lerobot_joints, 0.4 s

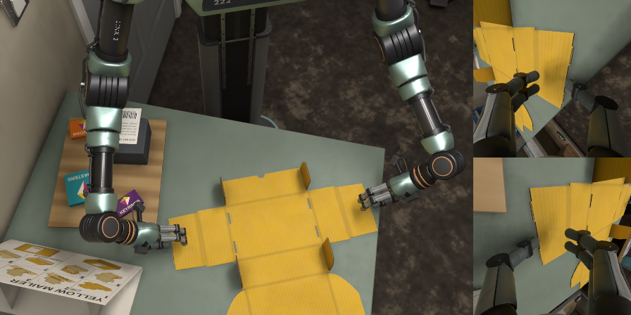R joints 11 21 59 60 -81 -108, 451 -273 33, 3 62 -79, 3 79 62, 39, tips 0 -29 146, 12 28 147, -12 28 147. L joints 12 19 59 58 -82 -108, 453 261 33, 1 -62 -79, -2 79 -62, 40, tips 0 29 146, 12 -28 147, -12 -28 147. Torso joints 881. Base. Camera 843 -203 1278, -43 10 -90, 20 98 1
{"right_j1.pos": 11.2, "right_j2.pos": 20.6, "right_j3.pos": 58.9, "right_j4.pos": 59.6, "right_j5.pos": -80.8, "right_j6.pos": -108.3, "right_grip.pos": 31, "right_thumb_x.pos": 0.0, "right_thumb_y.pos": -28.9, "right_thumb_z.pos": 145.6, "right_index_x.pos": 11.5, "right_index_y.pos": 27.6, "right_index_z.pos": 146.7, "right_middle_x.pos": -11.5, "right_middle_y.pos": 27.6, "right_middle_z.pos": 146.7, "left_j1.pos": 12.1, "left_j2.pos": 19.1, "left_j3.pos": 58.7, "left_j4.pos": 57.5, "left_j5.pos": -81.8, "left_j6.pos": -107.8, "left_grip.pos": 31, "left_thumb_x.pos": 0.0, "left_thumb_y.pos": 29.1, "left_thumb_z.pos": 145.9, "left_index_x.pos": 11.5, "left_index_y.pos": -27.7, "left_index_z.pos": 146.6, "left_middle_x.pos": -11.5, "left_middle_y.pos": -27.7, "left_middle_z.pos": 146.6, "t1.pos": 881.4, "forward.pos": 0.0, "left.pos": 0.0, "turn_left.pos": 0.0}

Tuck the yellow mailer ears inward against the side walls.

{"right_j1.pos": 10.6, "right_j2.pos": 19.1, "right_j3.pos": 60.3, "right_j4.pos": 57.9, "right_j5.pos": -80.5, "right_j6.pos": -106.8, "right_grip.pos": 32, "right_thumb_x.pos": 0.0, "right_thumb_y.pos": -30.0, "right_thumb_z.pos": 145.6, "right_index_x.pos": 11.5, "right_index_y.pos": 27.8, "right_index_z.pos": 147.1, "right_middle_x.pos": -11.5, "right_middle_y.pos": 27.8, "right_middle_z.pos": 147.1, "left_j1.pos": 11.6, "left_j2.pos": 17.6, "left_j3.pos": 60.1, "left_j4.pos": 55.9, "left_j5.pos": -81.5, "left_j6.pos": -106.4, "left_grip.pos": 32, "left_thumb_x.pos": 0.0, "left_thumb_y.pos": 28.9, "left_thumb_z.pos": 145.8, "left_index_x.pos": 11.5, "left_index_y.pos": -27.8, "left_index_z.pos": 147.3, "left_middle_x.pos": -11.5, "left_middle_y.pos": -27.8, "left_middle_z.pos": 147.3, "t1.pos": 881.2, "forward.pos": 0.1, "left.pos": 0.0, "turn_left.pos": 0.0}
